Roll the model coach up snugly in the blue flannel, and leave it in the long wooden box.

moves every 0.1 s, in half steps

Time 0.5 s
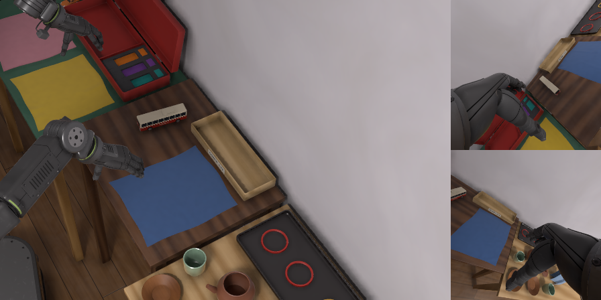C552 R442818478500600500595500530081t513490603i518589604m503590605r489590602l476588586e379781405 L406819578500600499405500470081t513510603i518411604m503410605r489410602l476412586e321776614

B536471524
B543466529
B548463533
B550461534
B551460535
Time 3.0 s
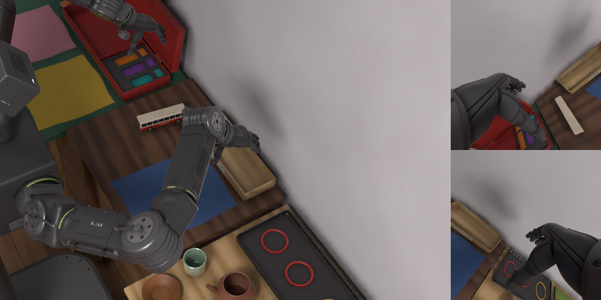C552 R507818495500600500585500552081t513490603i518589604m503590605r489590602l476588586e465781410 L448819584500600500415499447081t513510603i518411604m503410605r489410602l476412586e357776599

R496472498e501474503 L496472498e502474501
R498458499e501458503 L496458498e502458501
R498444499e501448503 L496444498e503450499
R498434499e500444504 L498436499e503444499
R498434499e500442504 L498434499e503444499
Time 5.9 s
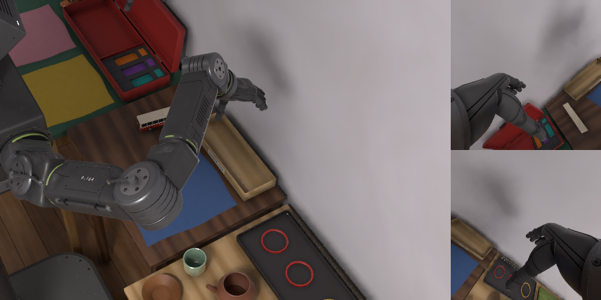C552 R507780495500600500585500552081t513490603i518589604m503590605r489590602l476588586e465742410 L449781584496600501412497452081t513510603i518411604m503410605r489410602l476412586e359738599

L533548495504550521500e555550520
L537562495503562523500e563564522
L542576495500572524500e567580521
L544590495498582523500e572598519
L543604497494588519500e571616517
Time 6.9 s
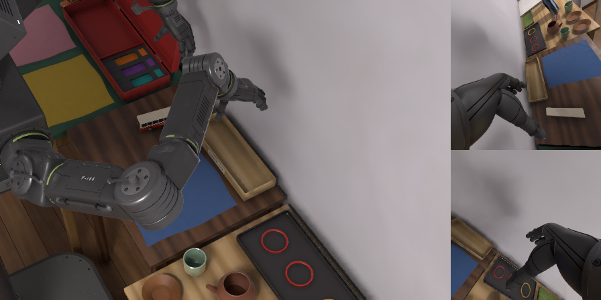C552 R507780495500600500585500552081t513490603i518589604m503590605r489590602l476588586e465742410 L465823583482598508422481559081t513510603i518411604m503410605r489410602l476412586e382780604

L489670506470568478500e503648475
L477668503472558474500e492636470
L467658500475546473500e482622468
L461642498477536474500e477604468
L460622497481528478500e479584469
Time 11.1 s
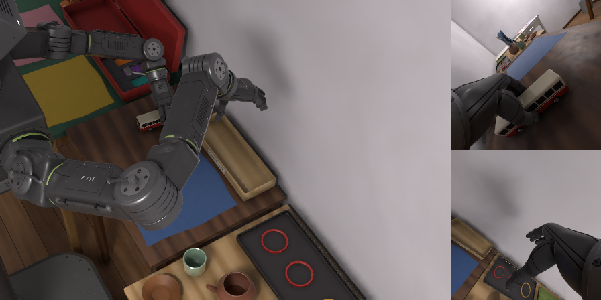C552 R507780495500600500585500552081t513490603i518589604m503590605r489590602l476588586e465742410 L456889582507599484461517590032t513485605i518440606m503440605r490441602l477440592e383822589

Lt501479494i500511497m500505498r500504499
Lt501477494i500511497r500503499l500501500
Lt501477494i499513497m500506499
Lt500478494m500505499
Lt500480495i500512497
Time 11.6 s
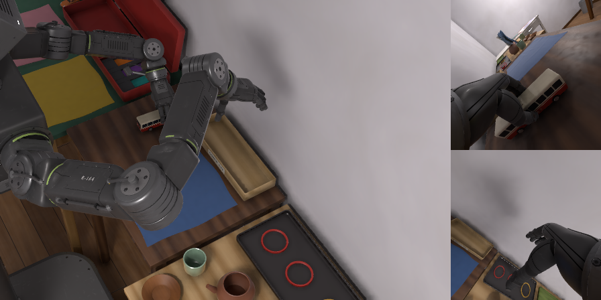C552 R507780495500600500585500552081t513490603i518589604m503590605r489590602l476588586e465742410 L456889583507599484461517590029t514483604i517441605m503441605r489442602l477442592e383822589

Lt499483496i500510498m500504499r500502499
Lt499486497i500509498m500503499
Lt499488497i500508498m500502499r500501500
Lt498490498i500507498r501500500l501500500
Li500506499
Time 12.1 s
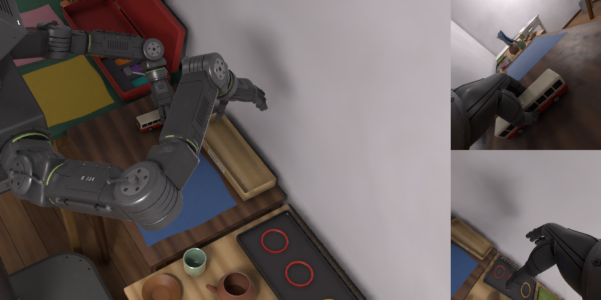C552 R507780495500600500585500552081t513490603i518589604m503590605r489590602l476588586e465742410 L456889583507599484461517590030t513484604i518441605m503441605r489442602l477441592e383822589

Lt499487498i500507499r500501500
Lt500483496i500509498m500503499
hold
Lt500485497r500502499
L496494498t499486497i499508498
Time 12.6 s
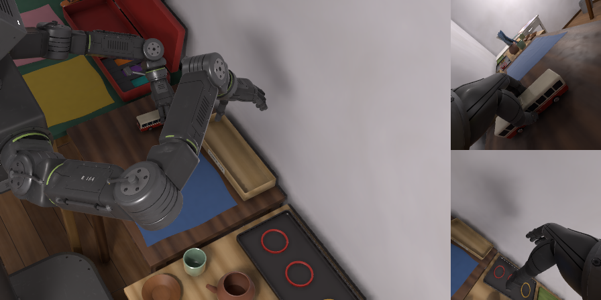C552 R507780495500600500585500552081t513490603i518589604m503590605r489590602l476588586e465742410 L456889583507599484461517590030t513484604i518441606m503441605r489442602l477441592e383822589

L497472497
L498448495r500501500
L502430486t500486497i500508498l499500500
L503430475
L502448477
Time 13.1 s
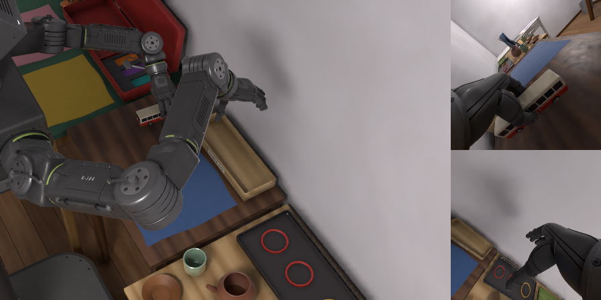C552 R507780495500600500585500552081t513490603i518589604m503590605r489590602l476588586e465742410 L457881581507599485461517590030t512484604i517441605m503441605r489441602l477441592e378819593

hold
hold
hold
Lt500485497l500501500
hold
Rt500505501i500495501m500494500r500495500l500496502 L500496491500494500500
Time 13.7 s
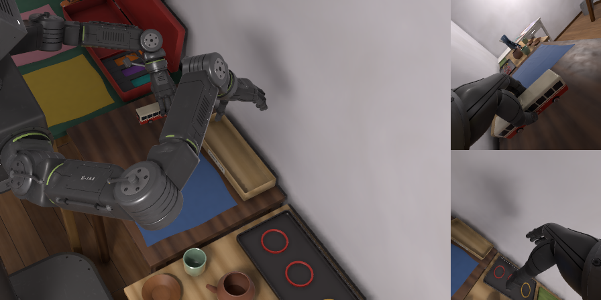C552 R507780495500600500585500552081t513490603i518589604m503590605r489590602l476588586e465742410 L457877579507598484461517590030t512484604i517441605m503441605r489441602l477441592e377819594

Rt500511501i500489501m500489500r500489500l500492504 L503496479498486499500
Rt500511501i500487501m500488500r500488500l500492504 L505498465499474497500
Rt500511500i500489500m500488500r500488500l500494503 L508500453499464497500e465508509
Rt500506500i500498500m500499500r500495500l501495502 L508500442499456497500
Rt500501500i500500499m500499500r500499500l501500500 L508500438499454497500
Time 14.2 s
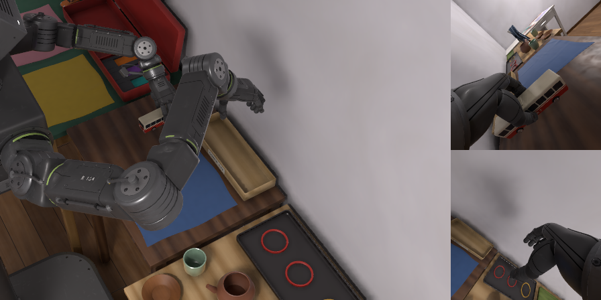C552 R507780495500600500585500552057t513504605i518574606m503575605r490574602l476578591e465742410 L459877572510598486445517581030t512484604i517441605m503441605r489441602l477441592e372820595

Rt500502500i500500499m500499500r500498500l500496501 L510500434498452495500
Rt500510500i500495500m500495500r500498500l500497501 L510498434498452495500
Rt500502500i500498501m500498500l500499500 L510498434498452495500
Rt500504500i500496501m500498500l500499500 L509498432498452495500
Rt500497500i500501500 L509498432498454495500
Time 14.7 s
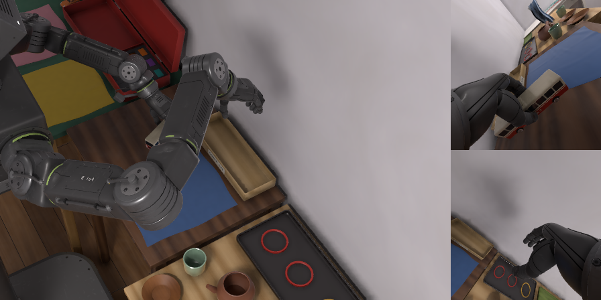C552 R507780495500600500585500552050t513509605i518572606m503573605r490573602l477575591e465742410 L461878560516598490422519560030t512484604i517441605m503441605r489441602l477441592e367822595

L510496430496454494500
Rt500497500 L511496431496454494500
L512496433498452495500
L512498435500450496500
L511498437500450496500
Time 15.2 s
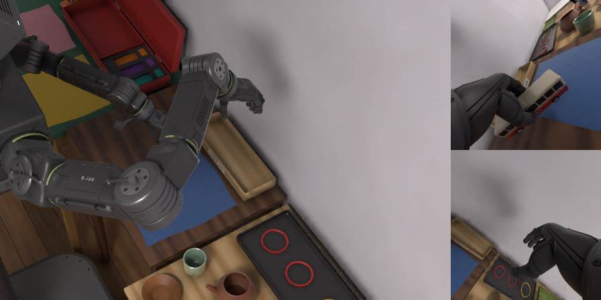C552 R507780495500600500585500552053t513507605i518573605m503572605r490573602l477574592e465742410 L464877546521598495408522532030t512484604i517441605m503441605r489441602l477441592e365835584

L511498437500450496500
L511500437500450496500
L511500437500450496500e512556391
L511500437500450496500
L511500437500452496500
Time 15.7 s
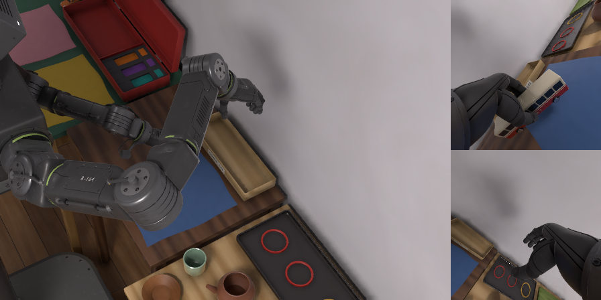C552 R507780495500600500585500552053t513507605i518573605m503572605r490573602l477574592e465742410 L467878532525597503403525494030t512484604i517441605m503441605r489441602l477441592e366848563

L512500435499452497500
L509502436499452497500
L509504436498452499500
L508518444498460504500e532502414
L505538459496470509500e538494449
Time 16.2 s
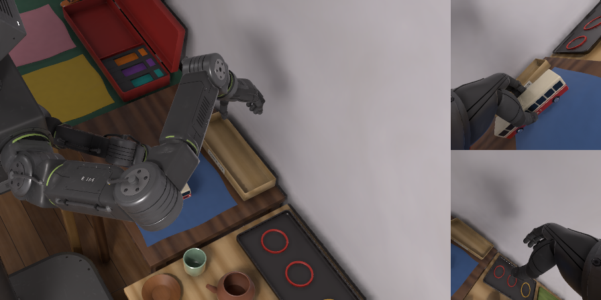C552 R507780495500600500585500552053t513507605i518573605m503572605r490573602l477574592e465742410 L470879519524597510411526462030t512484604i517441605m503441605r489441602l477441592e371852540

L504552476494482513500e537490486
L502556490494490513500e533488508
L499544497495496511500e526490516
L497526501e516494514
hold
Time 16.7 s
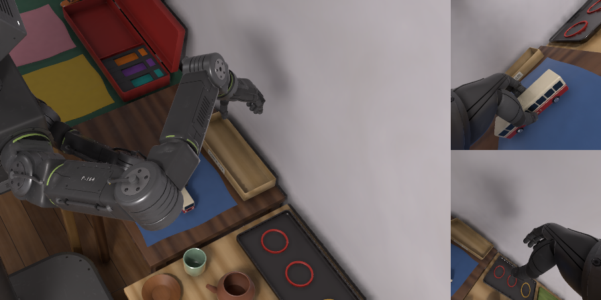C552 R507780495500600500585500552053t513507605i518573605m503572605r490573602l477574592e465742410 L471889516516598509413518454030t512484604i517441605m503441605r489441602l477441592e377850540

hold
hold
hold
hold
hold
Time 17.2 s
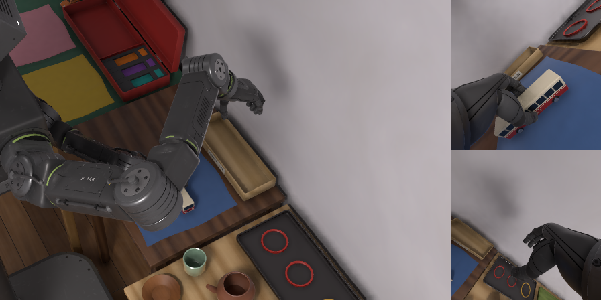C552 R507780495500600500585500552053t513507605i518573605m503572605r490573602l477574592e465742410 L471889516515598508413517454030t512484604i517441605m503441605r489441602l477441592e377850540

R495498502
R493496501
hold
hold
hold
L498498499t500489498i500506499m501502500l501501500
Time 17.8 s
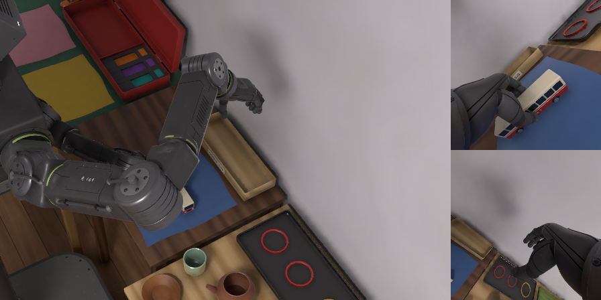C552 R507779495500600500585500552053t513507605i518573605m503572605r490573602l477574592e465742410 L471889516515598508413517454030t512484604i517441605m503441605r489441602l477441592e377850540

Lt500496500i500502500m500501500r500501500l500501500
Lt500501500i500499500m500499500r500499500l500499500
Lt500501500i500499500r500498500l500498500
Lt500501500i500498500m500498500r500497500l500497500
Lt500502500i500498500m500497500r500497500l500497500
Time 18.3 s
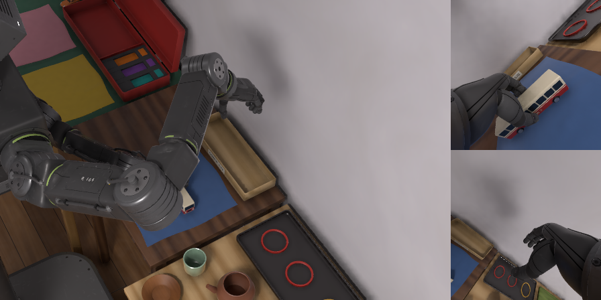C552 R507779495500600500585500552053t513507605i518573605m503572605r490573602l477574592e465742410 L471889516515598508413517454034t513486605i517439606m503440605r489440602l477440592e377850540

Lt500505500i500493500m500494500r500493500l500493500
Lt500509500i500489500m500490500r500489500l500489500
Lt500506500m500491500
hold
Ll500498500
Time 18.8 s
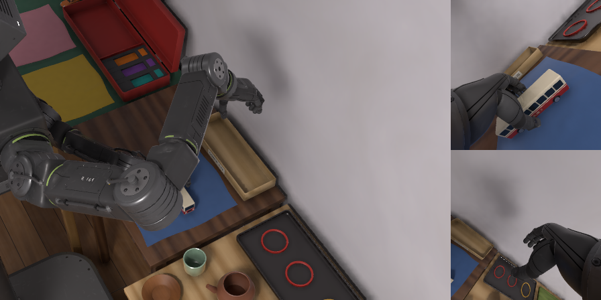C552 R507779495500600500585500552053t513507605i518573605m503572605r490573602l477574592e465742410 L471889516515598508413517454053t512493605i517428606m503429605r489428602l477427592e377850540

hold
hold
hold
L497494501
L496472500502500495500
L494448499505502489500
